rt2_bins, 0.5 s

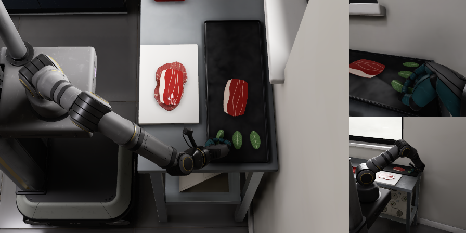R 572 -114 19, 9 66 -74, 99 -14 0, 0, tips 16 30 91, 16 41 91, 5 37 56. Base. Camera 465 -720 1707, -2 38 -93, 100 1 -2

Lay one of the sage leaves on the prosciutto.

0 121 132 141 128 128 128 255 128 128 128 128 128 128 128 128 126 128 128 128
